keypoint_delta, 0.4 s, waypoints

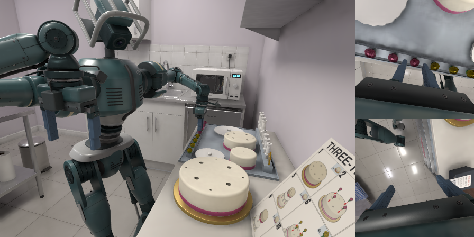R -229 185 405, 0 100 0, 95 0 -33, 110. L 139 373 1028, 1 100 0, -30 0 -95, 40. Base. Camera 438, 1 30 95, 100 -4 0

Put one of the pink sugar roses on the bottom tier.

R500500500 L500525500500499500500499500 B500500500
